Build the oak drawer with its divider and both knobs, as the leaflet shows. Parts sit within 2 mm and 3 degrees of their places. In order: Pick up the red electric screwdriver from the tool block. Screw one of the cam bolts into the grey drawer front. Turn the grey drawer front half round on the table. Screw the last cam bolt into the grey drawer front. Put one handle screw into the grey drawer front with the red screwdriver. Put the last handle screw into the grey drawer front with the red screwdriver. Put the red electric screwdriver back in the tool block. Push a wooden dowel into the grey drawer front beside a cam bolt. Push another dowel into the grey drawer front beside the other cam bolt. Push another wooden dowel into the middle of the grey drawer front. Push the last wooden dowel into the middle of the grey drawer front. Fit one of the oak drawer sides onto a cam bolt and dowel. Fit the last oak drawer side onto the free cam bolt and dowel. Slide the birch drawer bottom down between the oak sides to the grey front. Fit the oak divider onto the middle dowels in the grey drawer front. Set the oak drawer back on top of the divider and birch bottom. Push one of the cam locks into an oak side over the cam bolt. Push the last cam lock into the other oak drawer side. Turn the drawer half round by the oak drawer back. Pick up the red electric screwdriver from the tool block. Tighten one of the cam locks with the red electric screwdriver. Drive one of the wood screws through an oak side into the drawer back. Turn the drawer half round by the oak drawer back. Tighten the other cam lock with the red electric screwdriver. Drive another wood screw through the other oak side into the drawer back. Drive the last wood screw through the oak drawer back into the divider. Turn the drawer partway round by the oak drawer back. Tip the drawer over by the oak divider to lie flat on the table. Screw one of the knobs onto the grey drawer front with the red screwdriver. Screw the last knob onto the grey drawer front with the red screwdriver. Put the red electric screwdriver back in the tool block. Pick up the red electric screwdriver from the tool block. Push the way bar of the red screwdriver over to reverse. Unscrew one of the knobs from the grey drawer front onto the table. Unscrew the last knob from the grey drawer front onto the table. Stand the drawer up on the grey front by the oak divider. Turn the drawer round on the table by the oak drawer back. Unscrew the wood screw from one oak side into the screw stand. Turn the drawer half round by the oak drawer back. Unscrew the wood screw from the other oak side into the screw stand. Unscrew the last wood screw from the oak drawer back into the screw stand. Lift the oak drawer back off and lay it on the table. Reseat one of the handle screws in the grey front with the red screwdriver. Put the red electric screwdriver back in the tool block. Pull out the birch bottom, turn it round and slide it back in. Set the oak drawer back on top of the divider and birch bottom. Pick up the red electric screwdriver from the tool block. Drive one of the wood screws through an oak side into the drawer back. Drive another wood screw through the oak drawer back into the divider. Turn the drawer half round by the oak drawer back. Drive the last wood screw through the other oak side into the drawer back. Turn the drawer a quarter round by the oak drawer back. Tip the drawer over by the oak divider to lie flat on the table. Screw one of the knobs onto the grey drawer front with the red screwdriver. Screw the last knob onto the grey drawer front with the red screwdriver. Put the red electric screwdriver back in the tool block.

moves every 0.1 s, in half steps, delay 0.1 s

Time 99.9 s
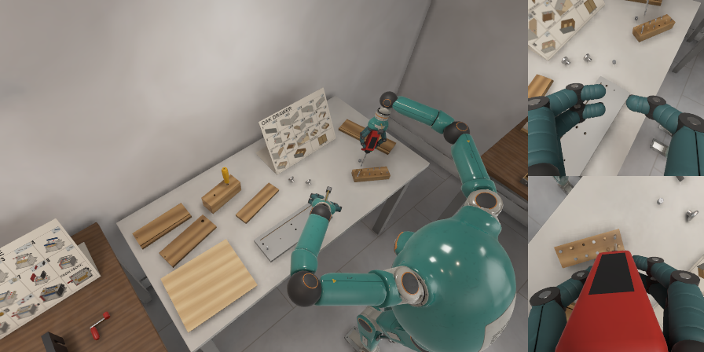C554 R618800516483596477402486514035t500473645i512524646m488525646e688752486 L554791431524570567592507461022t500520630i512481631m488481631e521732321

L435446419476496513500
L433450419476494513500
L432450420476494515500
L432450420476494515500
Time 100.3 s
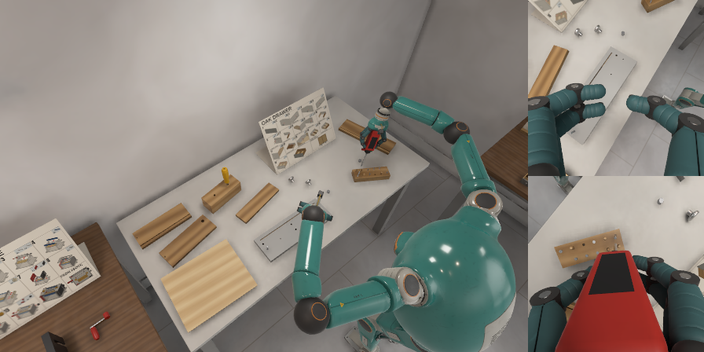C554 R618800516483596477402486514035t500473645i512524646m488525646e688752486 L542782415517581556592508461022t500520630i512481631m488481631e525735306

L436452423476494513500
L441456429478496513500
L453466446483496510500
L468478468488496507500
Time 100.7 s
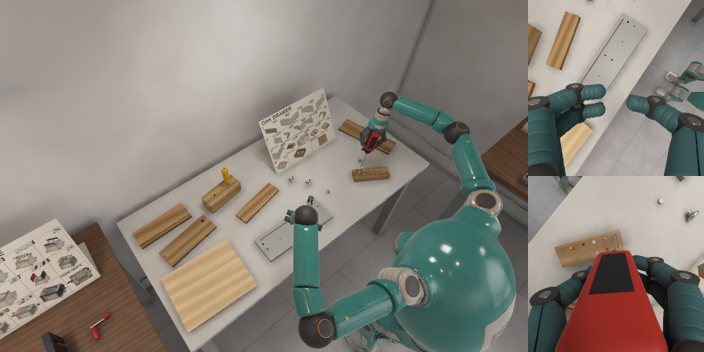C554 R618800516483596477402485514035t500473645i512524646m488525646e688752486 L527771395505591541592511463022t500520630i512481631m488481631e527737299

L485488486
L495496497
hold
hold
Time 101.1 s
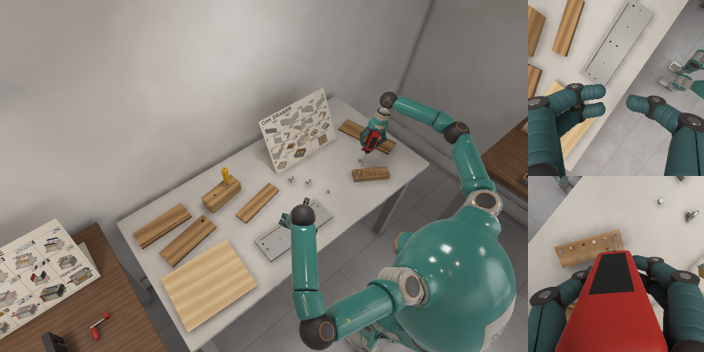C554 R618800516483596477402486514035t500473645i512524646m488525646e688752486 L523768391502593536592512463022t500520630i512481631m488481631e528737298

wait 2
R499506494
R497514487
R495518485
R495516486
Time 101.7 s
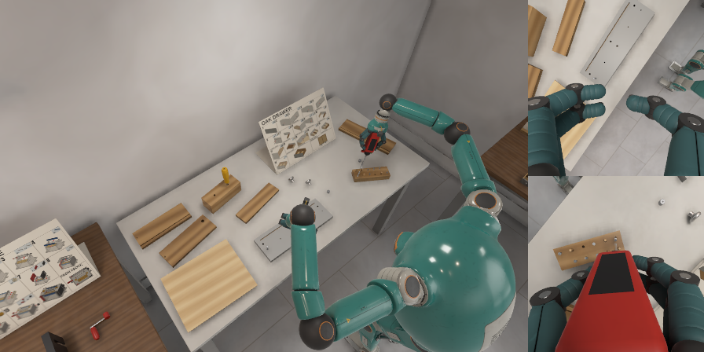C554 R617802514483596477402486514035t500473645i512524646m488525646e689753486 L523768391502593536592512464022t500520630i512481631m488481631e528737298

R498508491
hold
R500498500
hold
hold
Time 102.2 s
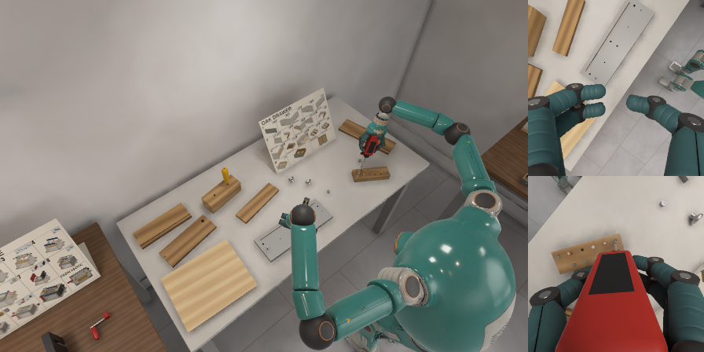C554 R617804513483596477402486514035t500473645i512524646m488525646e690754486 L523768391502593536592512464022t500520630i512481631m488481631e528737298

R499500498
R499502498
hold
hold
hold
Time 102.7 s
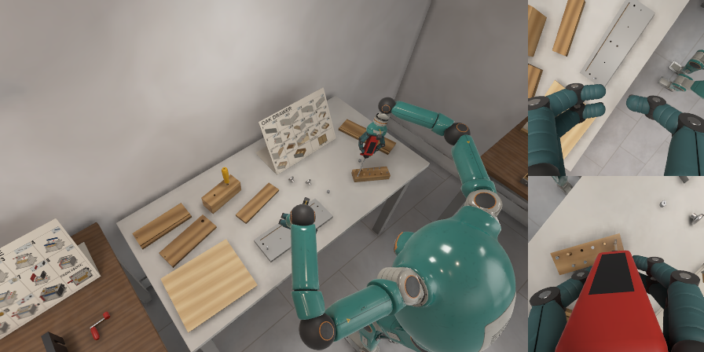C554 R617805512483596477402486514035t500473645i512524646m488525646e690754486 L523768391502593536592512464022t500520630i512481631m488481631e528737298

R500498500
hold
R500502500
R499504498
R499506498
R499506498
R499508498
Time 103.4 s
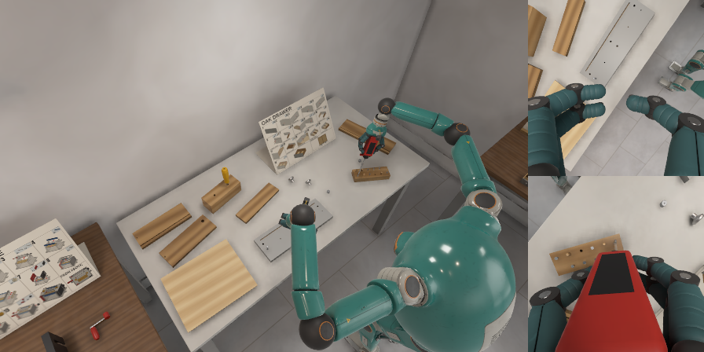C554 R616805512483596477402485514035t500473644i512524646m488525646e690755486 L523768391502593536592513464022t500520630i512481631m488481631e528737298

hold
hold
hold
hold
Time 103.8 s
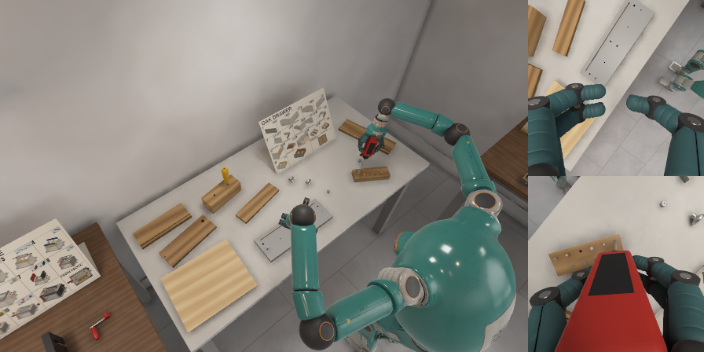C554 R616806512482596477402485514035t500473644i512524645m488525646e690755486 L523768391502593536592512464022t500520630i512481631m488481631e528737298

R502498500
R502492500
R499478498505500497500
R494464492510500494500
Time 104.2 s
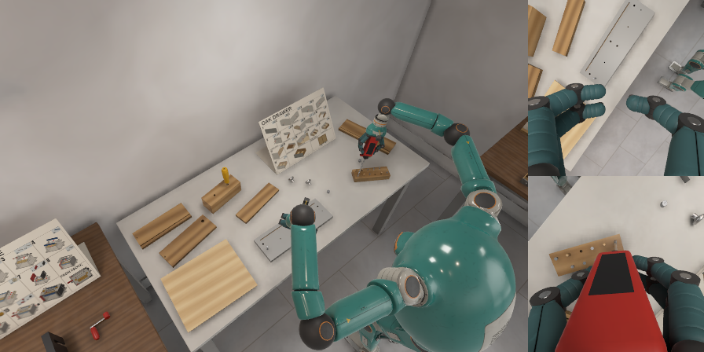C554 R616806512483596477402486514035t500473645i512524645m488525646e690755486 L523768391502593536592512464022t500520630i512481631m488481631e528737298

R485456484517500490500
R478454478520502484500
R475454474523502483500
R475458474522502485500
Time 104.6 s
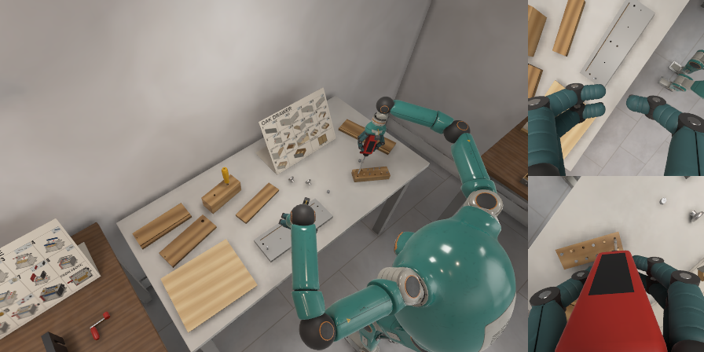C554 R614799510488598486401490513035t500473645i512524645m488525646e687749486 L523768391502593536592513464022t500520630i512481631m488481631e528737298

R480468479517500490500
R489480487510500492500
R495490495
hold
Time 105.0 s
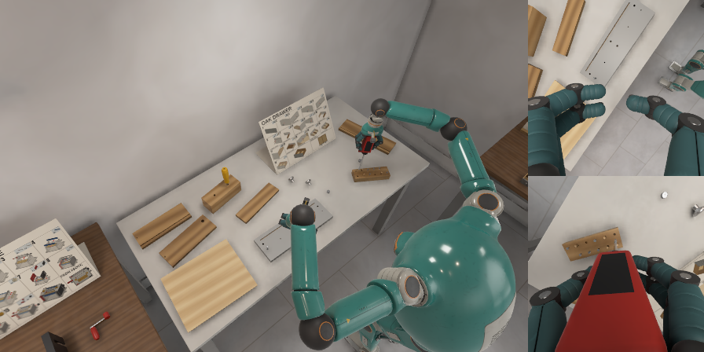C554 R610791505499600500401499513035t500473645i512524645m488525646e681744484 L523768391502593536592512464022t500520630i512481631m488481631e528737298

hold
R500498498
Lt500501500
Lt500511506i500490506m500490506
Lt500537512i500463513m500463513
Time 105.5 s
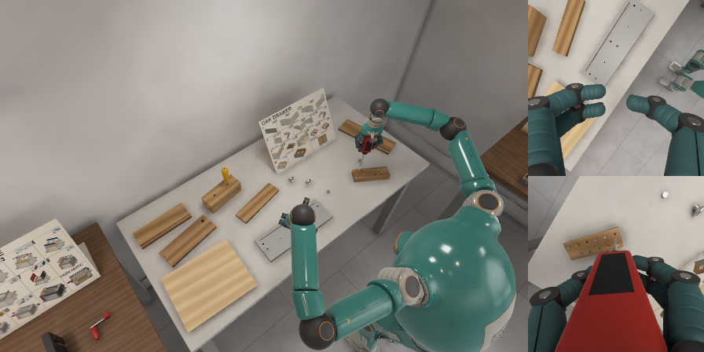C554 R610791505499600500401499513035t500473645i512524645m488525646e681744484 L523768391502593536592512464023t500521630i512481632m488481631e528737298

Lt500564504i500434505m500434506
Lt500567491i500431492m500431492
Lt500546485m500454486
Lt500523487i500476487m500476487
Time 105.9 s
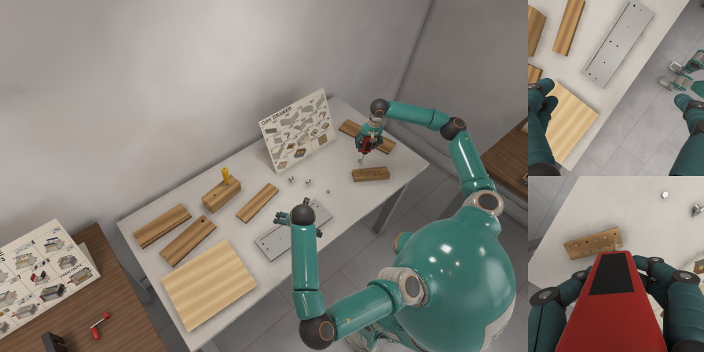C554 R610791505499600500401499513035t500473645i512524645m488525646e681744484 L523768391502593536592512464126t500588635i512412638m488412638e528737298

hold
Lm500496497
L500502500t500496504i500504502m500504503
R492492490500496500500 L500512508498504500500t500488510i500513508m500513508
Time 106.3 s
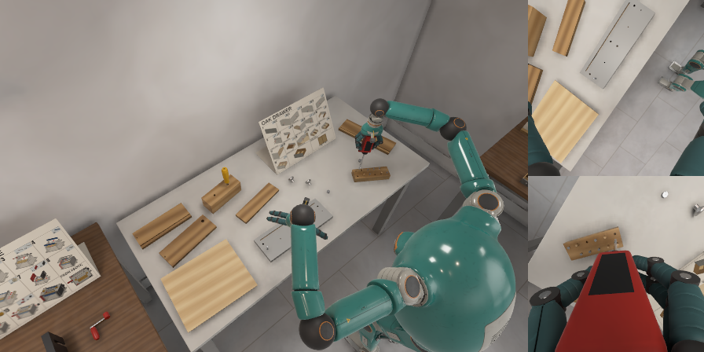C554 R610791505499600500401499513035t500473645i512524645m488525646e681744484 L523768391502593536592513464126t500601626i512398629m488398629e528737298

R478486478500490500500 L502528519496508501500t500488510
R458476459500482500500e467482490 L504554534491512504500t500488510i500511507m500510506
R441468443500474500500e450478486 L505574548488518506500t500490507i500510506m500509505
R430466430502468500500e439480482 L506584555487520503500t500494504i500506504m500507505e482478568
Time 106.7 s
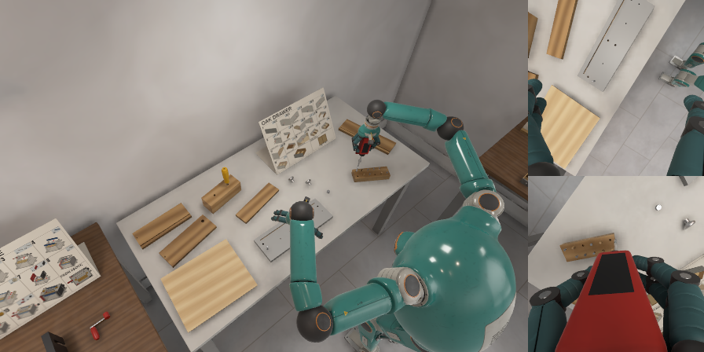C554 R604787499499600500400499504035t500473645i512524645m488525646e677743483 L524776396502595532589512457126t500588638i512412638m488411637e526735303

R427476425500466500500e433488480 L505588557487522503500t500496503i500505504m500506504e484476578
R422482422500466500500e428492475 L507586559486522505500i500503502m500504503
R422498422500466500500e424498472 L507590559486522507500t500497502m500502501
R424512423500464500500e427504471 L506592561486524507500t500499500i500502501m500502501
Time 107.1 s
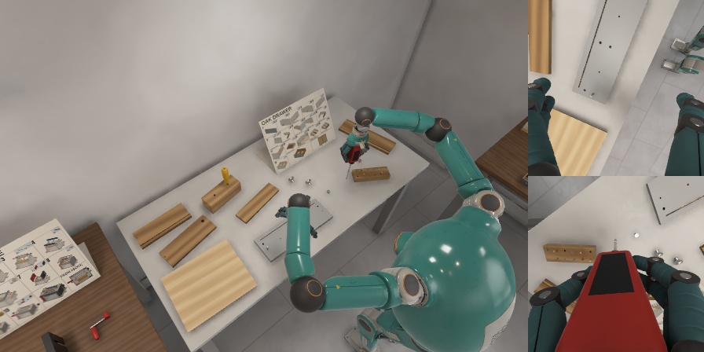C554 R587783483499600500402500478035t500473645i512524645m488525646e663740479 L525795409504598520581509442126t500583642i512418642m488418642e522730319

R427524425500466500500e429512469 L506592561486522505500
R431536428500468500500e434518468 L506592561486522505500
R434540433500470502500e438520467 L507586559486522505500
R438548438500472502500e442522466 L508584555486520505500
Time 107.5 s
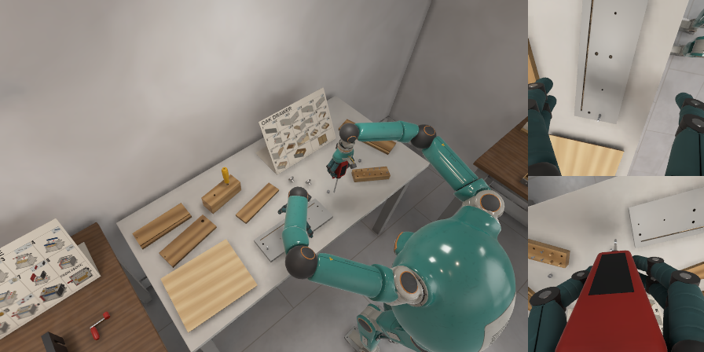C554 R572789467500600501411500455035t500473645i512524645m488525646e647742472 L526815422502600509569505428126t500582641i512419643m488419642e520732343

R444546442500474500500 L507576551489518504500
R459536457500480500500 L505558538491514502500
R475522474500488500500 L503536523495510503500
R490506489 L503514513
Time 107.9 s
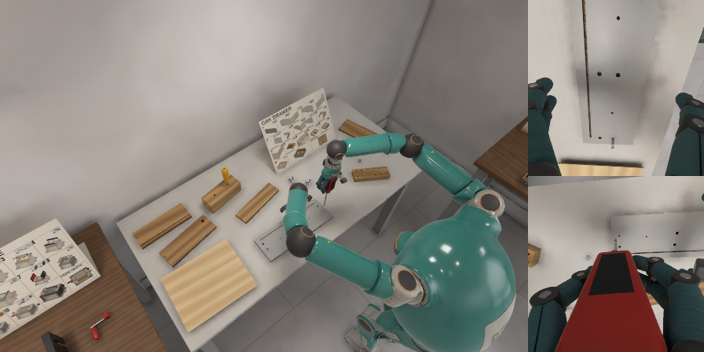C554 R561799456500600501420500440035t500473645i512524645m488525646e635747465 L527830431501600500560499420126t500582641i512419643m488419642e522740362

hold
R500498500500500502500
R500498500
hold
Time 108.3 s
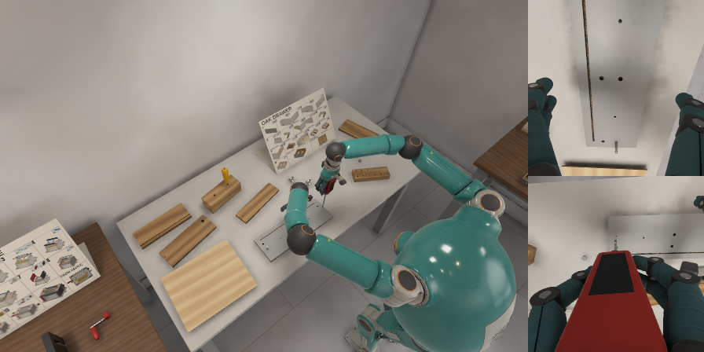C554 R560799455499600501421499439035t500473645i512524645m488525646e634748464 L528831432500600500559500419126t500582641i512419643m488419642e523741364

hold
hold
hold
R502496499
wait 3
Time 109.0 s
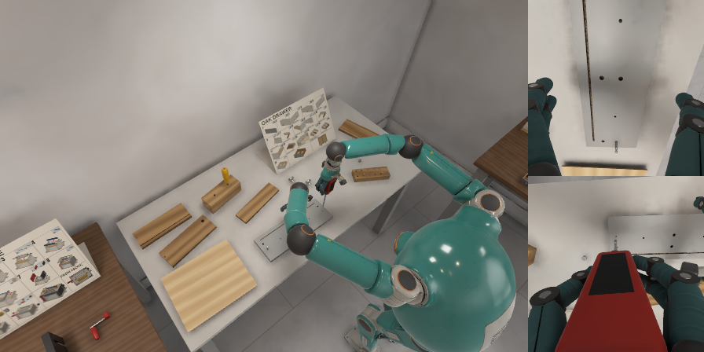C554 R560799455499600500421499439035t500473645i512524645m488525646e635748464 L528831432500600500559500419126t500582641i512419643m488419642e523741364

L498514500i500501500
L498530500t500496502i500504502m500503502
L500548500t500501500i500501500m500501500
L500558502t500497501i500503501m500503501
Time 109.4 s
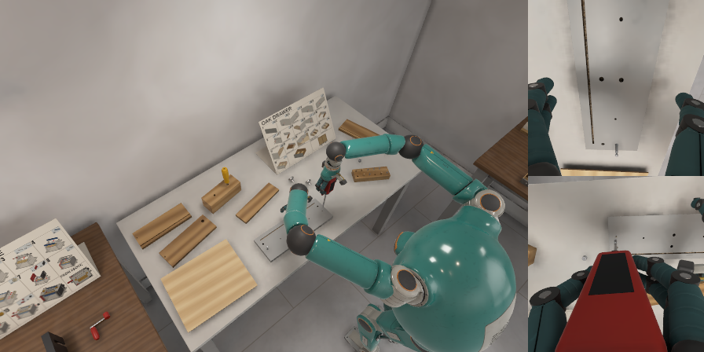C554 R560799455499600500421499439035t500473645i512524645m488525646e635747464 L527834432500600500559500419126t500581642i512420643m488419643e522743365

L500554502t500499501i500501501m500502501
L500542500t500498501i500500501m500501501
R500498500 L498526500t500495502i500502501m500503502
L500516500t500499500i500500501m500500501
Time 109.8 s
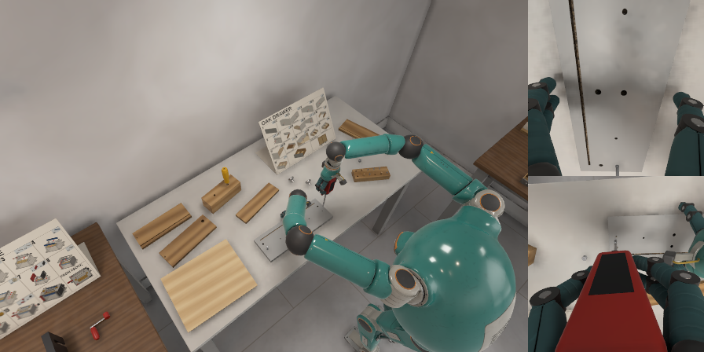C554 R560799455499600500421499439035t500473645i512524645m488525646e635747464 L527845433500600500559500419126t500579643i512422644m488422644e522749368

L502508500t500501500
Li500499500
L500500500
hold
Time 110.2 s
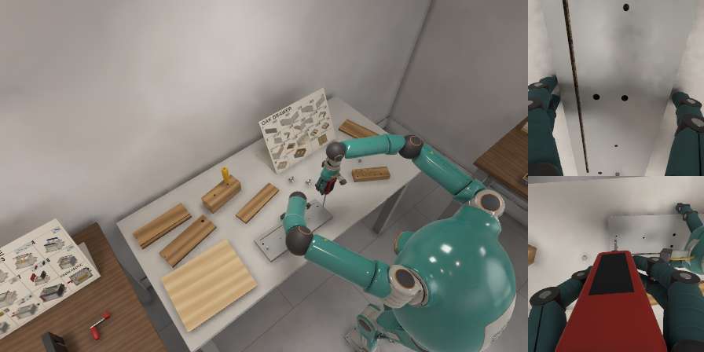C554 R560799455499600500421499439035t500473645i512524645m488525646e635748464 L527847433500600500559500419126t500579643i512422645m488422645e522751368

Lt500493502i500507502m500507502
Lt500485502i500515502m500515502
Li500513501
Li500507500m500507500
Lt500492504i500506503m500506503
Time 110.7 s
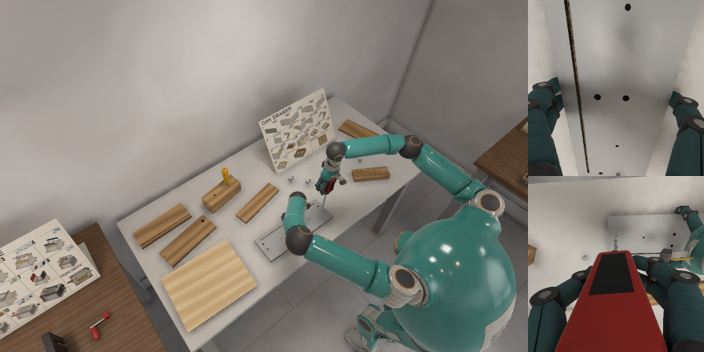C554 R560799455499600500421499439035t500473645i512524645m488525646e635748464 L527847433500600500559500419122t500570645i512431646m488431646e522751368

Ri500464482m500464483 Lt500471506i500522505m500522505
Lt500450503i500539504m500539504
Lt500444500i500544503m500544503
Lt500443497i500545501m500545501
hold
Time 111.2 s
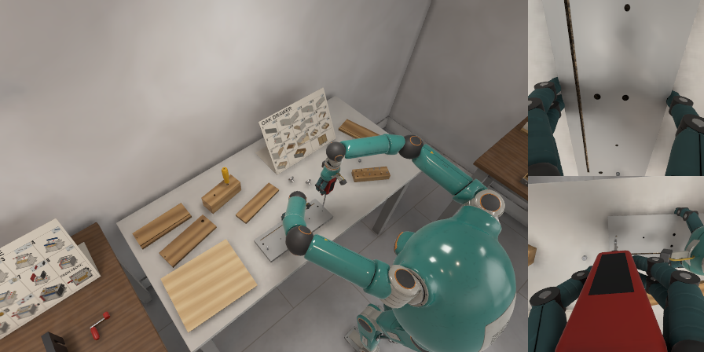C554 R560799455499600500421499439035t500473645i512524645m488525646e635748464 L527847433500600500559500419119t500569646i512432647m488433647e522751368

Lt500444497
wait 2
R500504498
R501512494
R502516492
R501516494
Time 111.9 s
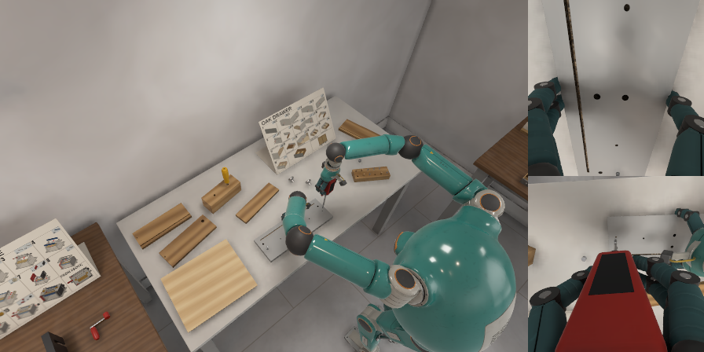C554 R560801455499600500421499439035t500473645i512524645m488525646e635748464 L527847433500600500559500419119t500568646i512432647m488432647e522751368

hold
R500502498
hold
hold
